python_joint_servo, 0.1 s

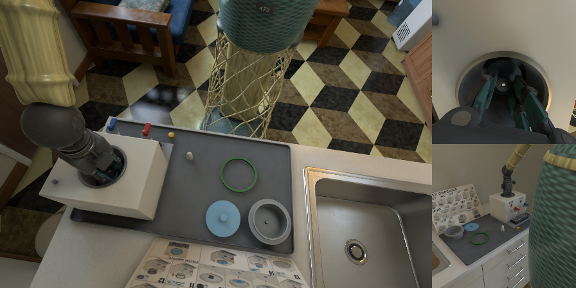R joints 131 16 7 95 154 39 117, 791 -303 161, 0 0 -100, -97 24 0, 31. Torso joints 811. Base. Camera 919 -3 708, -46 -6 -88, -24 97 6
arm.servo_j([2.283, 0.286, 0.125, 1.664, 2.686, 0.674, 2.042])
arm.gripper.move(0.031)
torso.move(0.811)
base.move(0.000, 0.000, 0.000)

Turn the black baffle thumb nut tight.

arm.servo_j([2.266, 0.367, 0.214, 1.661, 2.515, 0.723, 1.703])
